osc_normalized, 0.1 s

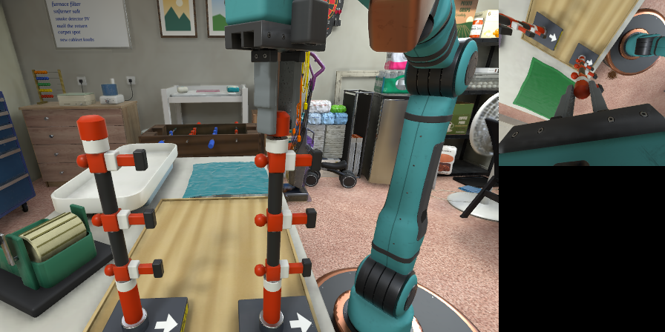R 480 226 361, 0 0 -100, -82 -58 0, 27. Camera 572 512 417, -19 -92 -35, -98 20 -1

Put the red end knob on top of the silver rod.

[0.000, 0.000, 0.000, 0.000, 0.000, -0.107, 0.69]
